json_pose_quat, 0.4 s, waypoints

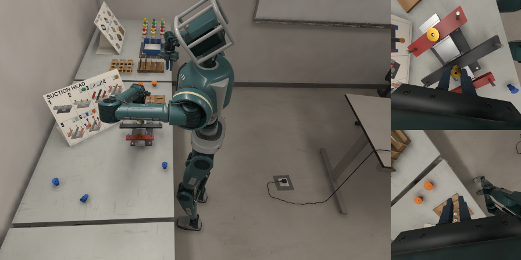R 321 -410 1044, 1 1 -100, -99 13 -1, 14. L 360 27 966, 1 0 -100, -88 48 -1, 23. Base. Camera -84 974 1970, 9 -69 -72, -97 -21 7
{"right": {"position": [0.321, -0.410, 1.044], "rotation": [0.006, -0.659, 0.752, 0.000], "gripper": 0.014}, "left": {"position": [0.360, 0.027, 0.966], "rotation": [0.002, -0.509, 0.860, -0.003], "gripper": 0.023}, "base": [0.000, 0.000, 0.000]}

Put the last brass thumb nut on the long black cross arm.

{"left": {"position": [0.359, 0.028, 0.958], "rotation": [0.002, -0.509, 0.861, -0.003], "gripper": 0.014}}
